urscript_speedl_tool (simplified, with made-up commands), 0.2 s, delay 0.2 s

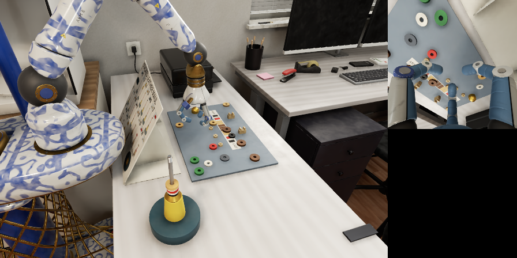R 7 495 757, 2 100 0, -61 1 79, 40, tips 0 -28 133, 24 14 132, -24 14 132. Base. Camera 607, -1 57 82, 100 1 0

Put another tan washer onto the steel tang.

speedl(in_tool([-0.045, 0.209, 0.100, -0.02, 0.03, -0.58]), a=5)
rq_move(183)
set_thumb([0.000, 0.000, 0.000])
set_index([0.000, 0.000, 0.000])
set_middle([0.000, 0.000, 0.000])
set_base([0.000, 0.000, 0.00])
